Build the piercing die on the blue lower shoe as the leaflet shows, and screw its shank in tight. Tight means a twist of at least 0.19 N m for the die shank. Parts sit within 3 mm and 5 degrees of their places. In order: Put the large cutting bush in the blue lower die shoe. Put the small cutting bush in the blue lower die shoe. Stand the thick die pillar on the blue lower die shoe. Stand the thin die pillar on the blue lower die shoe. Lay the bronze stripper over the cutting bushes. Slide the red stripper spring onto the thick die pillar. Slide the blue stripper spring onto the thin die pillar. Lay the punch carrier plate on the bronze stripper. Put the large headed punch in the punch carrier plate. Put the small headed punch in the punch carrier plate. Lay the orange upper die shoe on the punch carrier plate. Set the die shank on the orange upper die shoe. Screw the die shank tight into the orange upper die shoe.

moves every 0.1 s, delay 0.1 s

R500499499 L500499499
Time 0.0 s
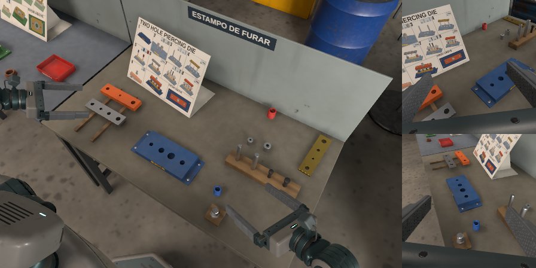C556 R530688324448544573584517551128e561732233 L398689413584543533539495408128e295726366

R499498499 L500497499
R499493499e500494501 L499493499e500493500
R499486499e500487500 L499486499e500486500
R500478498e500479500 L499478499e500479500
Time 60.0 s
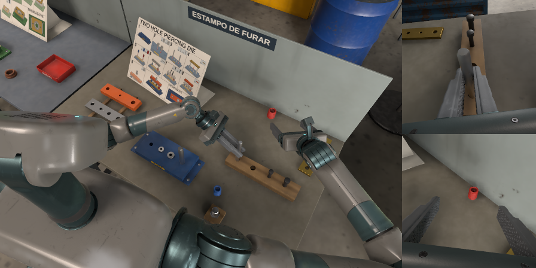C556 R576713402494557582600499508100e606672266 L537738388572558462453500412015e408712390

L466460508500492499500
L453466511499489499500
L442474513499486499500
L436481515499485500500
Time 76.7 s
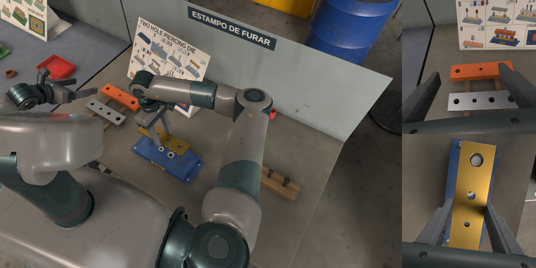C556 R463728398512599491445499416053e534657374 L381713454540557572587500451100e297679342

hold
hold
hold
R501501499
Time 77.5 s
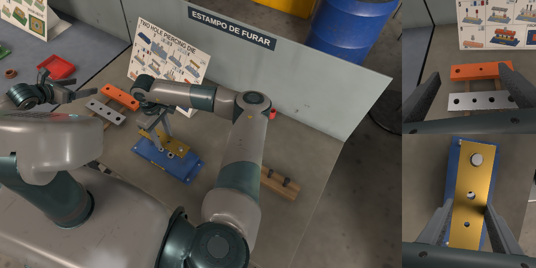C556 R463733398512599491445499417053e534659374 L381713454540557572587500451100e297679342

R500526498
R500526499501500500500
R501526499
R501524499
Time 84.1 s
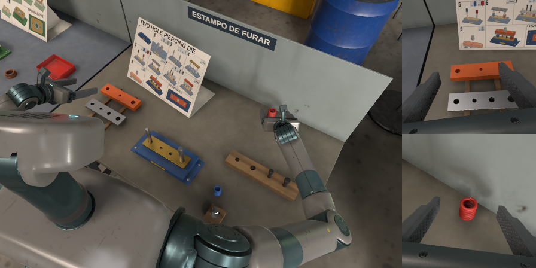C556 R577747444506555583600500492098e584703303 L381713454540557572587500451100e297679342

hold
hold
R500500499
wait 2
R500499499
hold
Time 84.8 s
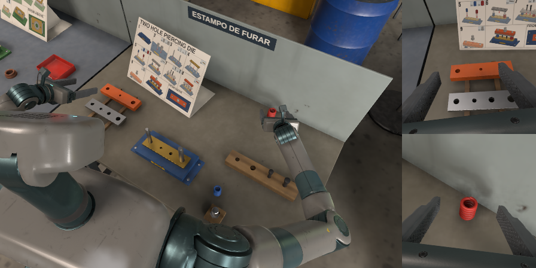C556 R577747444507555583600500492098e583703303 L381713454540557572587500451100e297679342

hold
R500503503500500500489
R501508508499500500465
R501516515
R503520519499500500494
R502522519
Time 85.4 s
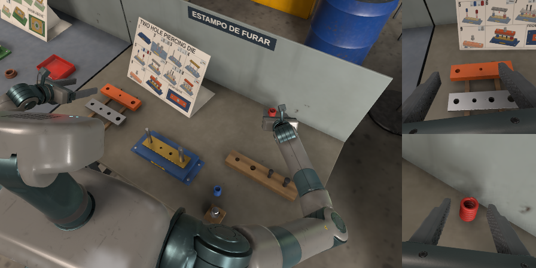C556 R577750446506555583600500492063e582704306 L381713454540557572587500451100e297679342

R502519516
R501514511
R501509507
hold
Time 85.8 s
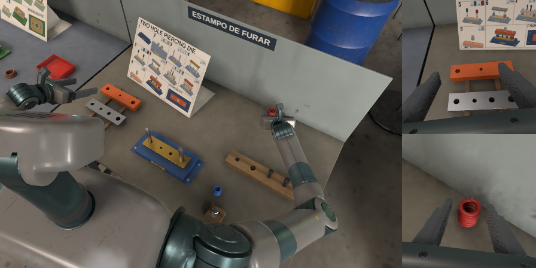C556 R578757453506556583600500492057e578705313 L381713454540557572587500451100e297679342

R501501500
hold
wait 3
R501499498
hold
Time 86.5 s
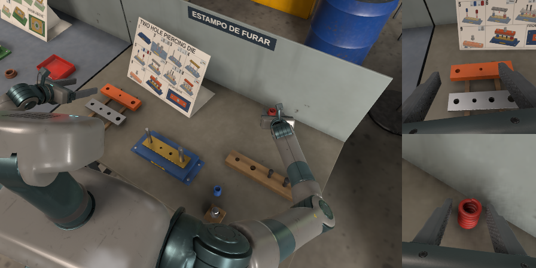C556 R578759454506556583600500492057e577705314 L381713454540557572587500451100e297679342

hold
hold
R500499499500500500465
hold
hold
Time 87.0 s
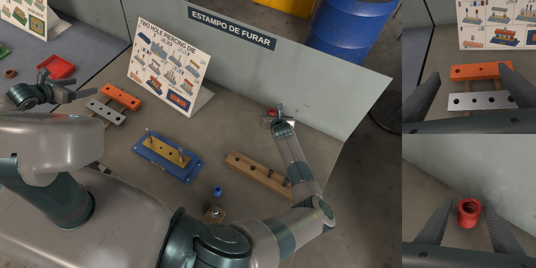C556 R578759454506556583600500492042e577705314 L381713454540557572587500451100e297679342

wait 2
R500495499
R499489498
R495478495501499500500
R488469491501497500500e513491492
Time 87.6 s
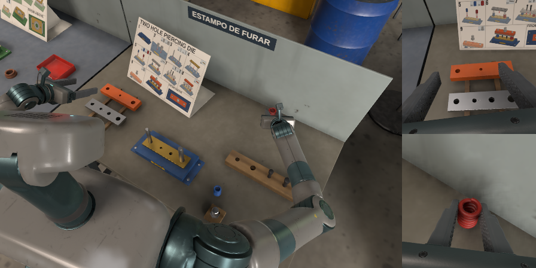C556 R578758454507556583600500492035e577705314 L381713454540557572587500451100e297679342

R475463483500494500500e518488486
R463460477500491500500e520487483
R453461471500488500500e519488481
R447466468500487500500e517489480
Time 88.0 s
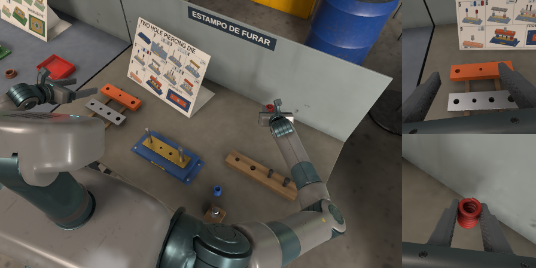C556 R571746449502556583600500498035e582702309 L381713454540557572587500451100e297679342

R443474465500485500500
R440483463500484501500
R437489461500484501500
R436491460500484501500
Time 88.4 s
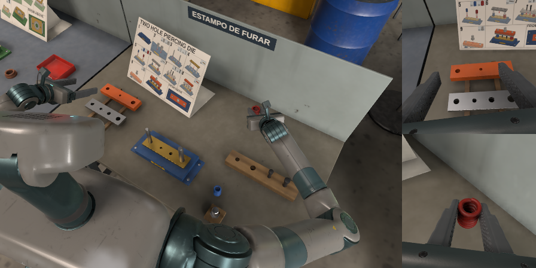C556 R551736438489556582599499514035e587699302 L381713454540557572587500451100e297679342

R436489460500484500500e505497489
R437486460500484500500e505495493
R437482460500484500500e505494497
R437480460500484501500e503496500
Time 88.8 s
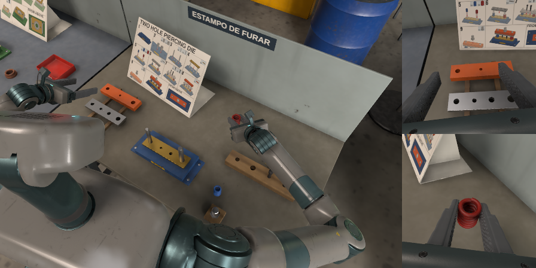C556 R529733424474556579595499532035e589698297 L381713454540557572587500451100e297679342

R438479460500484501500e502497504
R438478460500484501500e500498507
R438477460500484500500e497499511
R438477460500484500500e495500515
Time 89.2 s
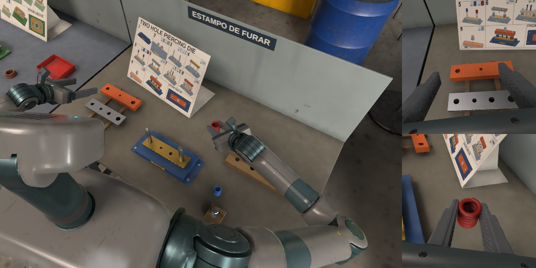C556 R507726410459556572587499549035e590698297 L381713454540557572587500451100e297679342

R439478460500484500500
R443481462500485501500
R453489468500487501500
R464497475500489501500
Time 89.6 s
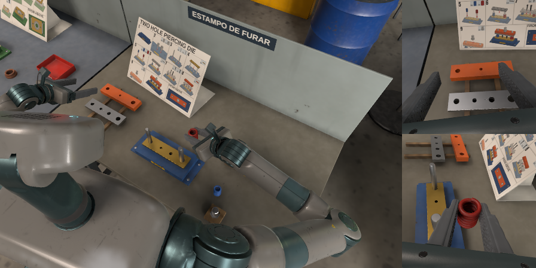C556 R486719397447556564577499564035e587699303 L381713454540557572587500451100e297679342

R478505484500492500500
R489507491
R497506496500498500500
hold
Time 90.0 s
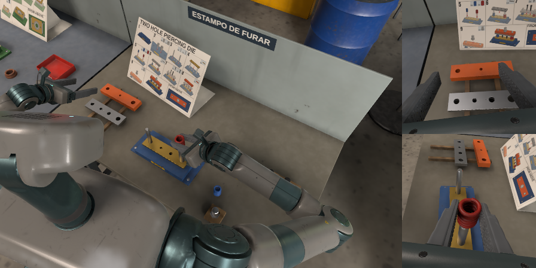C556 R476719390441556558569499572035e584701305 L381713454540557572587500451100e297679342

hold
hold
R501502498
R502506498
R502509497e502500496
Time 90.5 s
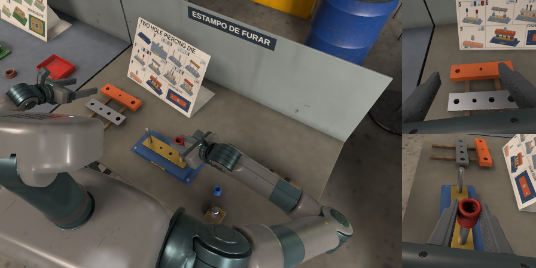C556 R476720390440556557569499573035e584702305 L381713454540557572587500451100e297679342

R502510498500500501500
R501508498
R501506499
hold
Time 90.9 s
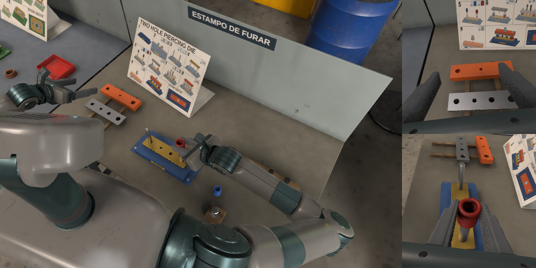C556 R476724390440556557569500572035e585702303 L381713454540557572587500451100e297679342

hold
hold
R500505498
R500511498
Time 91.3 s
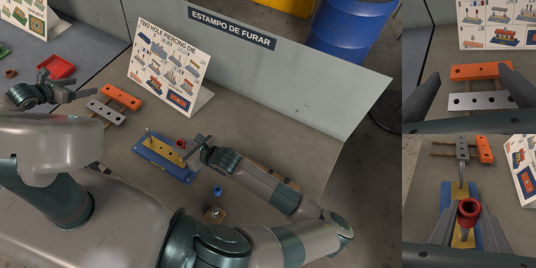C556 R476725390440556557569500572035e585702302 L381713454540557572587500451100e297679342

R500521498
R501527499
R501531498
R501532498
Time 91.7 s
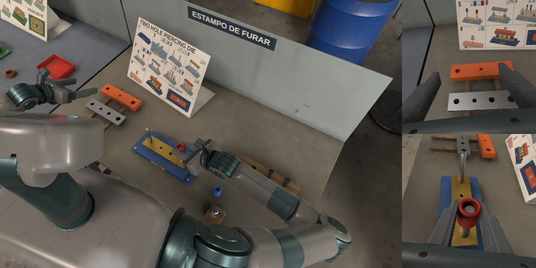C556 R476733390440556557569500573035e583705300 L381713454540557572587500451100e297679342

R501530498500500499500e495507493
R501528499e496505496
R501521499
R501514499500500500513
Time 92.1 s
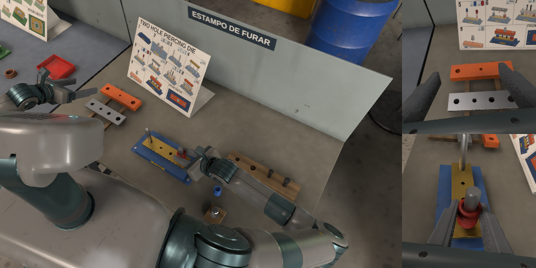C556 R476744390440556557569500573035e581708297 L381713454540557572587500451100e297679342

hold
R501502498
hold
hold
hold
